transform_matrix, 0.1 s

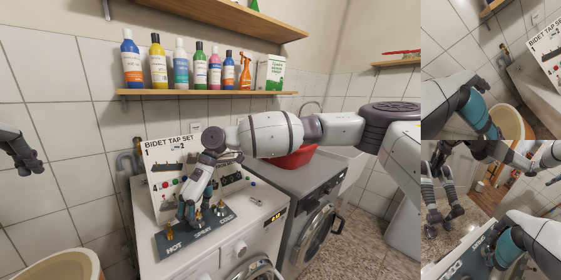R 590 -150 59, -1 -1 -100, -41 91 0, 22, tips 19 33 153, 30 76 155, 5 76 154. L 642 223 262, 0 0 -100, -100 0 0, 119, tips 22 14 152, 30 -130 154, 6 -130 154. Base. Head -25 18. Camera 259 -40 433, 86 -40 -31, -42 -91 0
right matrix: -0.910 -0.413 -0.014 0.590 -0.413 0.911 -0.008 -0.150 0.016 -0.002 -1.000 0.059; gripper: 0.022; thumb: 0.019 0.033 0.153; index: 0.030 0.076 0.155; middle: 0.005 0.076 0.154
left matrix: 0.001 -1.000 0.000 0.642 -1.000 -0.001 -0.002 0.223 0.002 0.000 -1.000 0.262; gripper: 0.119; thumb: 0.022 0.014 0.152; index: 0.030 -0.130 0.154; middle: 0.006 -0.130 0.154
base: 0.000 0.000 0.000
head: -0.437 0.320

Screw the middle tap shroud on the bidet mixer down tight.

right matrix: -1.000 -0.016 -0.011 0.590 -0.016 1.000 0.005 -0.148 0.011 0.005 -1.000 0.058; gripper: 0.008; thumb: 0.024 0.059 0.145; index: 0.029 0.060 0.149; middle: 0.006 0.069 0.151
left matrix: 0.001 -1.000 -0.001 0.642 -1.000 -0.001 0.000 0.223 0.000 0.001 -1.000 0.262
